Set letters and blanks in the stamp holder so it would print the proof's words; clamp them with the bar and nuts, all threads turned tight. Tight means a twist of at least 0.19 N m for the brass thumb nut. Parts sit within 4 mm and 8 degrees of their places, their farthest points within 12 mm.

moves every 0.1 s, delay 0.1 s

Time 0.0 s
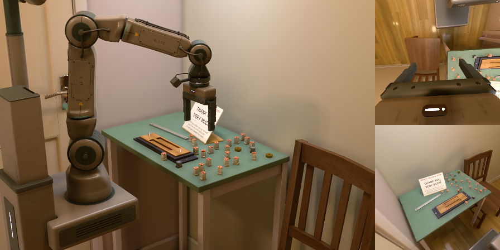C520 R510650649500600500438500578110e423572644

hold
B505500495
B518500483
B534499466
R503501501 B546498454
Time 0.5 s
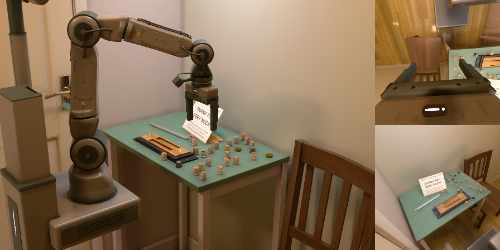C520 R514649649500600500440500580110e426572646

B550498451
R500500499 B544498459
B531499471
B514500487
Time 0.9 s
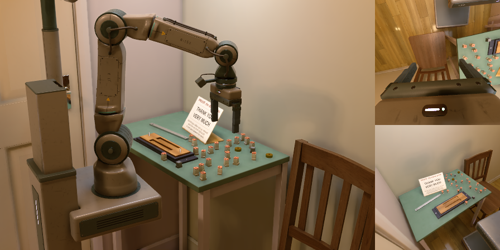C520 R532650645500600500451500587110e443572654

R498499500
hold
hold
hold
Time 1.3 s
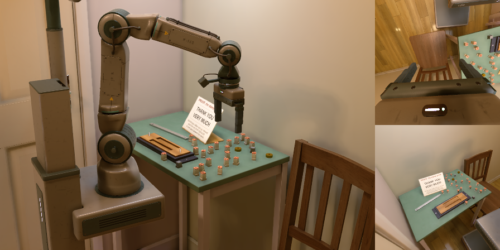C520 R533650645500600500452500588110e447572655

hold
hold
R500503508500501500460
R500507517500501500460
R499512528500502500460
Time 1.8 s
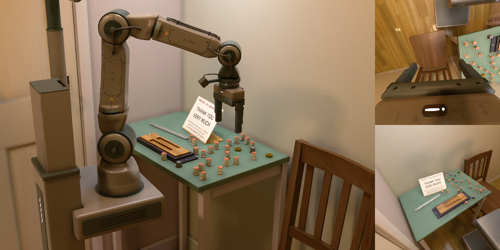C520 R533650646500600500453500588092e446572655

R499516537500502500460
R499519544500503500476
R500520548500503500500
R499521549500503500500
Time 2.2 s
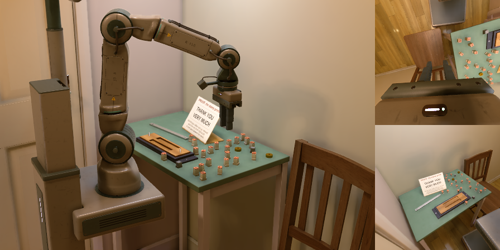C520 R532657661500600499456500590028e448572657

R499520549500503500500
R499520548501504500500
R499521548501504500500
R499521548500503500500
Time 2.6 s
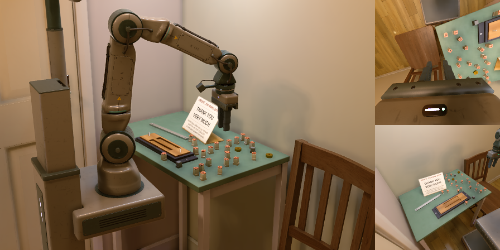C520 R532666683500600499460500592028e454572659

R499520549500503500500
R500520549500503500500
R500520549501503499500
R500520549501504499500
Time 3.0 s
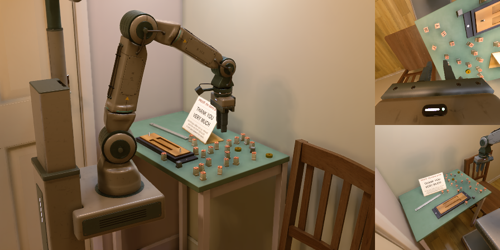C520 R531675704499600499465501594028e464575665

R499520549500504500500
R499521548500503500500
R499521548501503500500
R499520549501503500500
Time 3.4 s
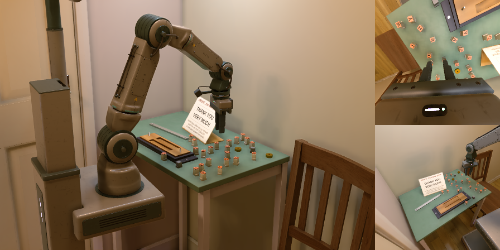C520 R531684725500600499470501595028e475579674

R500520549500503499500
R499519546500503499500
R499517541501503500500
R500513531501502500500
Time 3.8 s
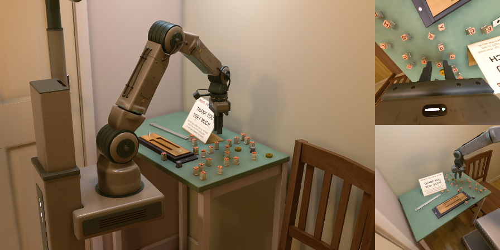C520 R530693746500600499475501597028e483587687

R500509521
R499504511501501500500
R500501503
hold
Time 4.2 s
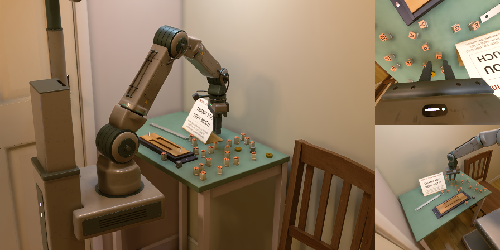C520 R530697756500600500477500597028e486592694

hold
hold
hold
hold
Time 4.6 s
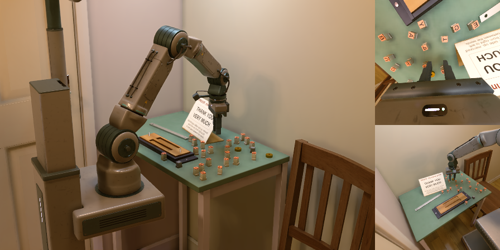C520 R530697756500600500477500597028e486592694

R486505503
R473511507
R467513509499499499500
R470512508
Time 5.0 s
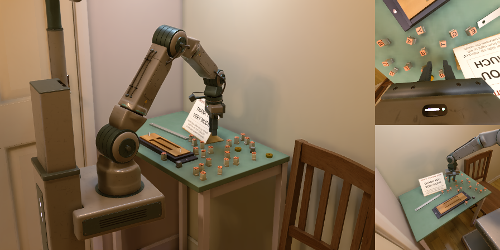C520 R524699757500600500477500597028e484591695

R481508505
hold
hold
hold
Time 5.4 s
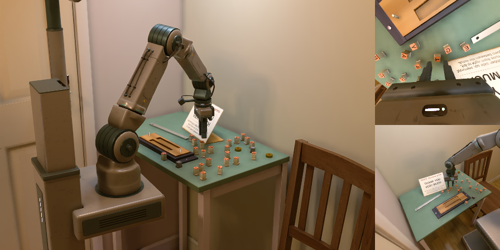C520 R516703760501600499476501597028e481591698

R500505500
R500512500
R500516500
R499516500
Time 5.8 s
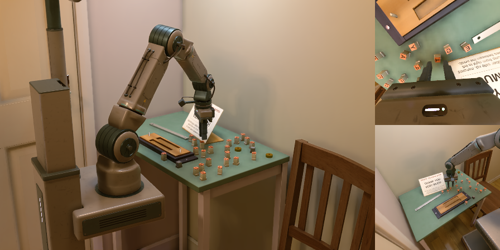C520 R516705760500600500476500597028e482592699

R500513500
R500510500
hold
R500501500
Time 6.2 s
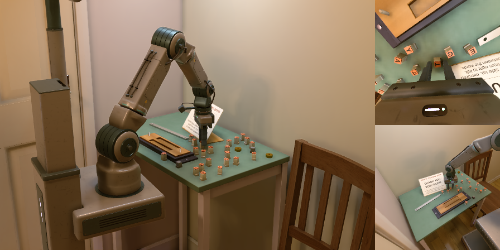C520 R516711760500600499477501597028e484594701

hold
hold
R500500500500500500484
hold
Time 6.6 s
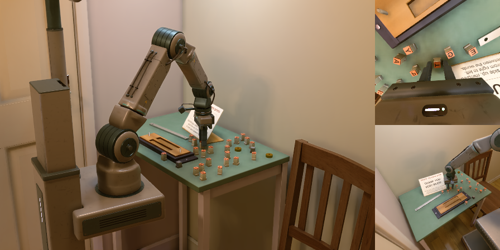C520 R516711760500600500476501597025e484594701

hold
hold
R500495500
R500487500
R500479500
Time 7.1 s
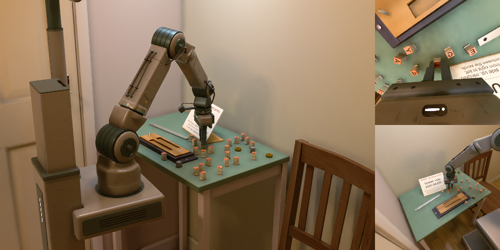C520 R516710760500600499476501597015e484594701

R500475499
R498477499500497500500
R495485497500491501500
R491492496500482501500
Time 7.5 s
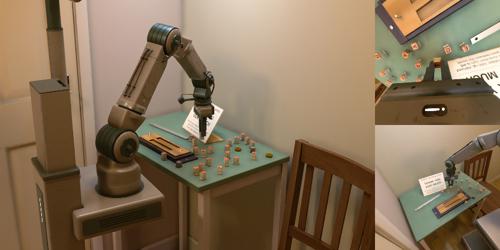C520 R515700760501600500473500596015e481590697

R487495493500472500500
R483495492500465500500
R480496491500462500500
R480498491500460500500e500494486
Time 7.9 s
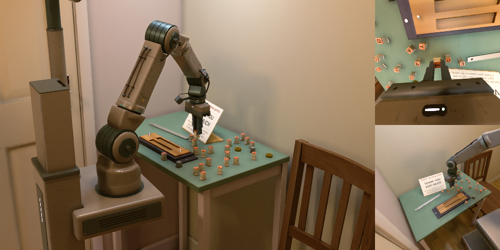C520 R509698757500600500435500576015e479587692

R480499490500459500500
R480500490499459501500
R480500491499459501500
R480500491500459500500
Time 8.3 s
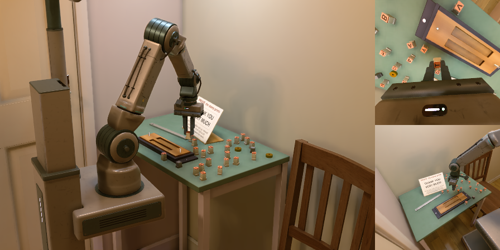C520 R500697753500600500403500525015e479584687

R480501490500459500500
R480501490499460500500
R482501491499463501500
R485501493500469501500
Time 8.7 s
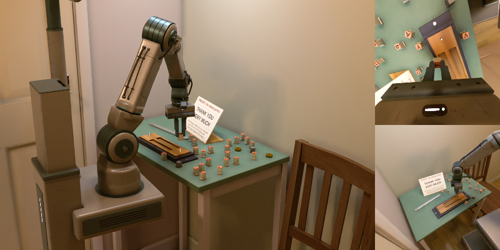C520 R492698749500600500406500465015e477582683

R489501495500477500500
R493501497500486500500
hold
hold
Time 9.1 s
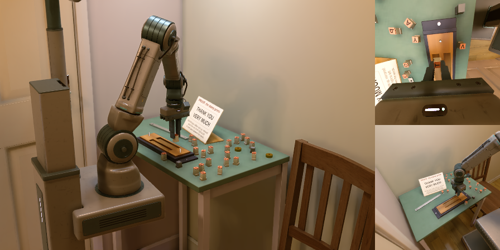C520 R487698747500600500421500439015e477582681

hold
R501505502
R502510504
R502513504
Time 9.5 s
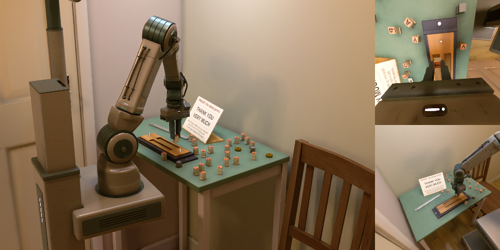C520 R488699747500600500420500440015e478582681

R501513501
R501512499
R501510499
R501507499
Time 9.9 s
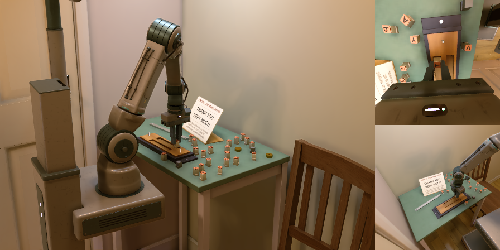C520 R488705748500600500420500440015e481584684

R501505499
R501503499
hold
R500500499
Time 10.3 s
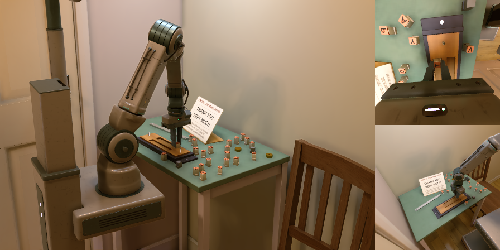C520 R489707748500600500420500440015e482585685

hold
hold
R500500500500500500513
hold
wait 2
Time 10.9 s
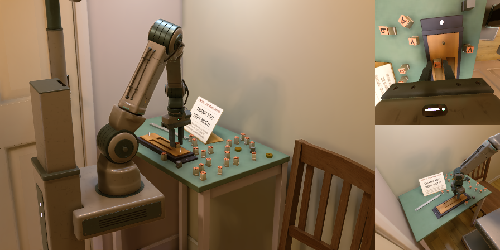C520 R489707747500600500420500440028e482585685

R500495500
R500486500
R504483501
R511488503500499500500
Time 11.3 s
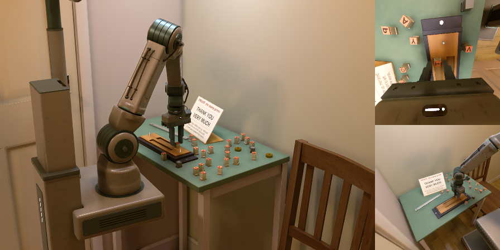C520 R489704748500600500420500440028e481584684

R520494507e512505498
R530497510
R538498512500499500500
R543498514
